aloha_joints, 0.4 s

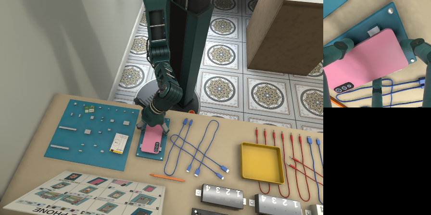R joints -58 13 100 -40 -101 -112, 336 283 32, 0 0 -100, -93 38 0, 83, tips 0 -50 153, 42 24 153, -44 26 153. Torso joints 650. Base. Camera 547 580 860, -31 -37 -88, -74 67 -1
[-1.017, 0.222, 1.744, -0.701, -1.770, -1.953, 0.56, 0.000, -0.050, 0.153, 0.042, 0.024, 0.153, -0.044, 0.026, 0.153, 0.650, 0.000, 0.000, 0.000]

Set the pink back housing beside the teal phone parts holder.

[-1.016, 0.226, 1.756, -0.703, -1.781, -1.964, 0.44, 0.000, -0.030, 0.148, 0.018, 0.011, 0.146, -0.018, 0.011, 0.146, 0.650, 0.000, 0.000, 0.001]
